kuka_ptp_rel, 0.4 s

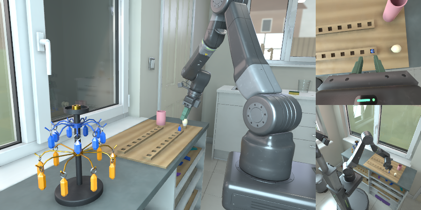R joints 46 39 92 23 36 -58, 412 -372 102, 34 -2 -94, -9 -100 -1, 32. Torso joints 489. Base. Camera 153 710 381, 34 -92 -19, -93 -36 3

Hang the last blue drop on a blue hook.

PTP_REL {A1 1.02, A2 3.01, A3 -2.22, A4 0.99, A5 -0.41, A6 -2.35}
